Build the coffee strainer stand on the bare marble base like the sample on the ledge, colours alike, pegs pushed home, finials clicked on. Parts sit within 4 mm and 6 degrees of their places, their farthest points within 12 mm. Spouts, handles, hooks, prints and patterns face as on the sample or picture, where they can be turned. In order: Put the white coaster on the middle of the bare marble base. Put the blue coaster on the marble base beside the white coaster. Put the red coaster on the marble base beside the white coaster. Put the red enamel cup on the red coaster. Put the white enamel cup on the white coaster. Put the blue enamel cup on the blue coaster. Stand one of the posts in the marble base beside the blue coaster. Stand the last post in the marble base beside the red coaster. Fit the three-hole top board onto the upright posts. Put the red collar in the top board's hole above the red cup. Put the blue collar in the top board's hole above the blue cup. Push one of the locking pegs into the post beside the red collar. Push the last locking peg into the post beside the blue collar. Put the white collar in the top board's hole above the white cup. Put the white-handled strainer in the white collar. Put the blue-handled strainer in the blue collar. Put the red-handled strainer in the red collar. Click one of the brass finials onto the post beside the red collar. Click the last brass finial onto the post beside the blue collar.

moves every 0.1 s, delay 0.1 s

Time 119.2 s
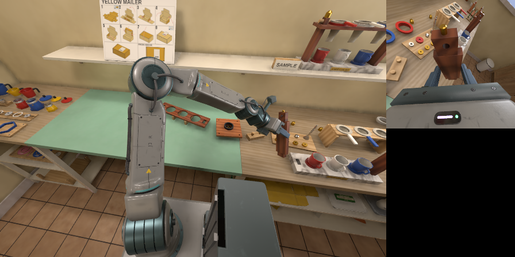C546 R603617355581558496530453417049e479545337 E417546

R529499491514514499500
R529499491514514499500
R529499492514514500500
R529498491514513500500
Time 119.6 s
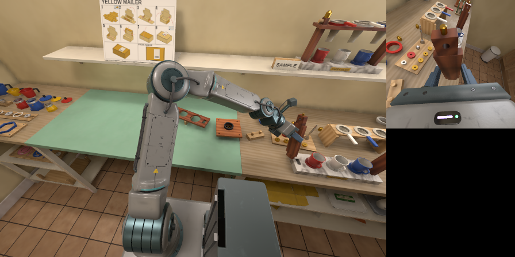C546 R616617351580559492511472405049e490548338 E417546

R529499491514513499500
R528502492514513499500
R524517494512511500500
R519530494509509500500
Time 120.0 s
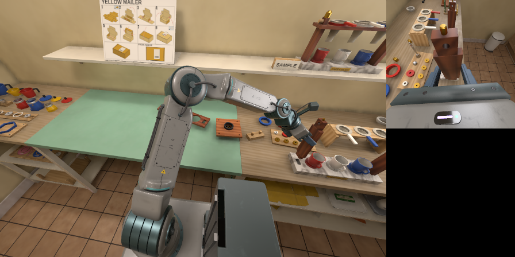C546 R628617348578561489492492401049e501551338 E417546

R510530497
R503522499
R499511500
hold
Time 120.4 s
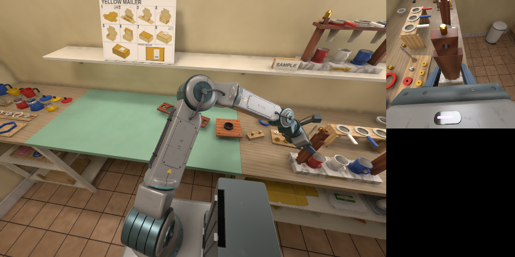C546 R633628346577562487484500401049e507558342 E417546

hold
hold
R504503502501500500500
R508507504
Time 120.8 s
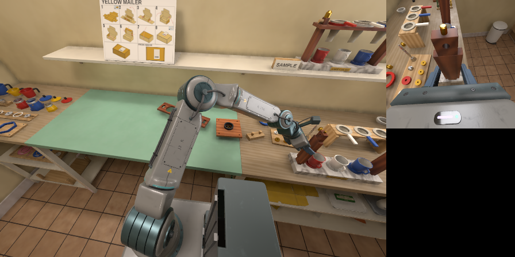C546 R634630347577562487484500401049e508559342 E417546

R510508505501500500500
R509508505501499500500
R505508503
R502509501501500500500
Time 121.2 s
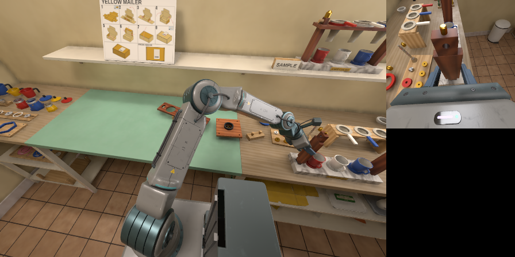C546 R637633349577562489484502401049e512562342 E417546

R499509500
R499509500
R500509501
hold
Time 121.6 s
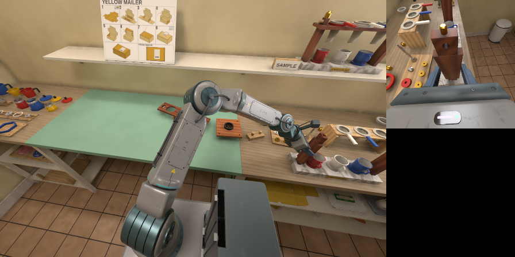C546 R638635349578562489484503401049e513563343 E417546

hold
hold
R501512500500500502500
R501515500500500503500
R501517500
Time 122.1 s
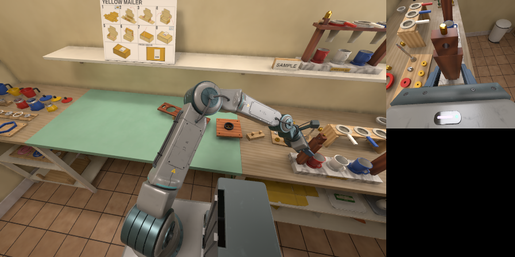C546 R638636349578562489484502401049e513564344 E417546

R501516500500500503500
hold
hold
hold
